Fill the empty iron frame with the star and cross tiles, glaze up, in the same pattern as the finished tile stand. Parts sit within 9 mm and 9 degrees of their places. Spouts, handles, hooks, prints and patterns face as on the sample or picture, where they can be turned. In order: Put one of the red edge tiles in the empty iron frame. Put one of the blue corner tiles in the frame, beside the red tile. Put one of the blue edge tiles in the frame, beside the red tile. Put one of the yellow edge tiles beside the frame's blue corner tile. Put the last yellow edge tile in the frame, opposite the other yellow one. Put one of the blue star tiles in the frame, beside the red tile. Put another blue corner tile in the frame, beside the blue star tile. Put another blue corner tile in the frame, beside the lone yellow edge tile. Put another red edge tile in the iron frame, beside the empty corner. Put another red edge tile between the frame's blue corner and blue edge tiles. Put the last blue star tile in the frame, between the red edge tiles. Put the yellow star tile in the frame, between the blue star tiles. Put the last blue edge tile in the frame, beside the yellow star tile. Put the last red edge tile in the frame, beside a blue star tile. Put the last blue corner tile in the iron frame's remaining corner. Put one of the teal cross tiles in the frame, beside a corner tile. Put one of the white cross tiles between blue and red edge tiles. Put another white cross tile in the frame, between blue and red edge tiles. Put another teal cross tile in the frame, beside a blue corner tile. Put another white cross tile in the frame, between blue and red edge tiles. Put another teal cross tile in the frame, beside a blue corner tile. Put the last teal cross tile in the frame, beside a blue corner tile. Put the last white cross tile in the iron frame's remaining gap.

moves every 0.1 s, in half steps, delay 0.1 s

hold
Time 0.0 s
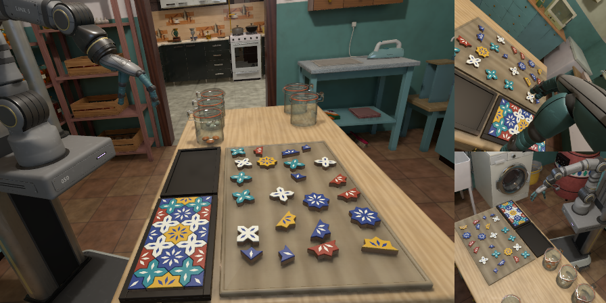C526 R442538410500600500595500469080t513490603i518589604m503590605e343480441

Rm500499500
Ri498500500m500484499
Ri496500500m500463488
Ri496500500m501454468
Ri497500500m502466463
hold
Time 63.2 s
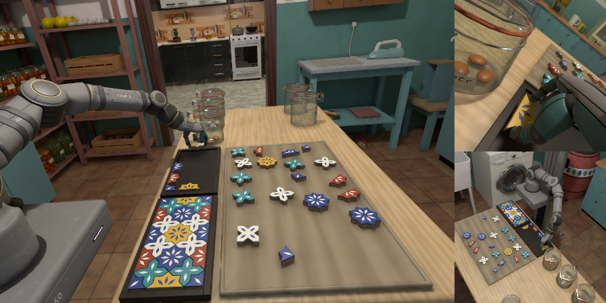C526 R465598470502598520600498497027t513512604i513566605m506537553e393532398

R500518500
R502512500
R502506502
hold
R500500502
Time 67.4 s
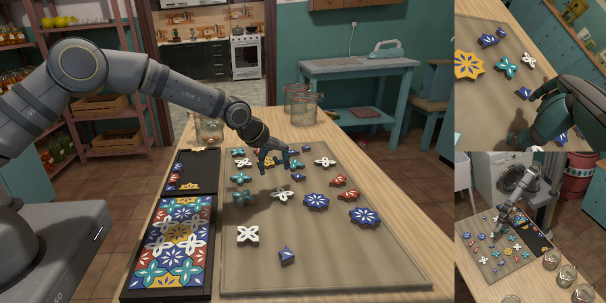C526 R527592407500600505597499525038t512504605i512574606m506537562e436512370

R577510419495490497500
R567512427496492499500
R555512440498494498500
R538512457498494498500
R525512474
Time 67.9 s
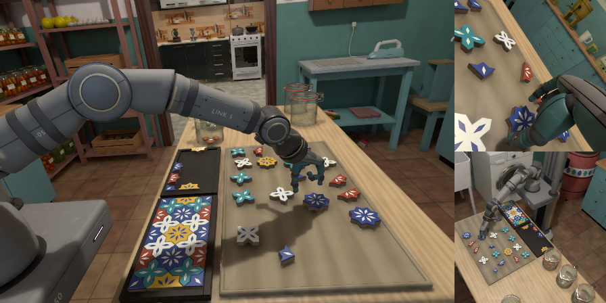C526 R544594389501600501595499533038t512504605i512574606m506537562e448521358

R512508487
hold
R500500498
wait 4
R498498500
hold
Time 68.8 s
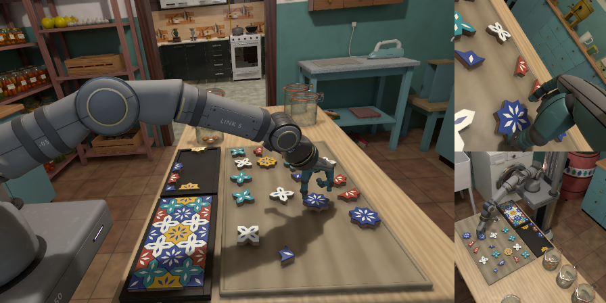C526 R547596386502600501594498534038t512504605i512574606m506537562e450525356

hold
hold
R500506498
R500514498
R500524498
R500526498
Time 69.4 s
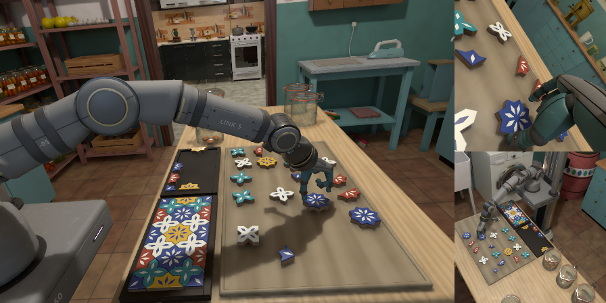C526 R547597386502600501594498534038t512504605i512574606m506537562e450525356

R500522498
R500516498
hold
hold
hold
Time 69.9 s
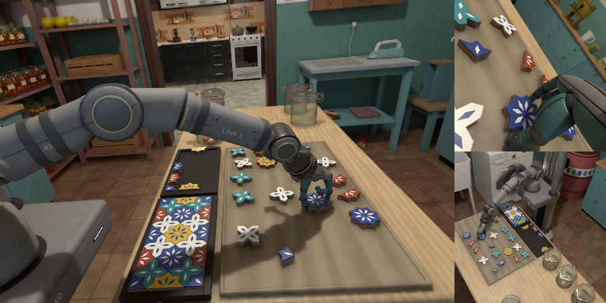C526 R547602386502600501594498534038t512504605i512574606m506537562e451528356

Rt500502500i500498500
Rt500505500i500496500
hold
Rt500504500i500496500
Rt500499500i500496500
Rt501502500i501497500
Rt501507500i501494500m500500498
